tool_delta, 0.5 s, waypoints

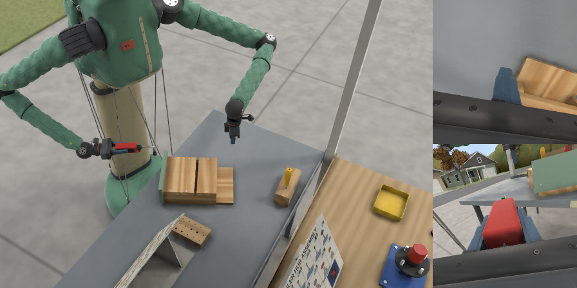R -436 1565 1523, 100 -3 8, 8 0 -100, 42. L 107 1471 1484, 0 100 0, 7 0 -100, 0. Base. Camera 1612, 1 71 71, 100 -2 0

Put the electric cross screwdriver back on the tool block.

R502497503500500500490 L503497500500500500500 B484559641
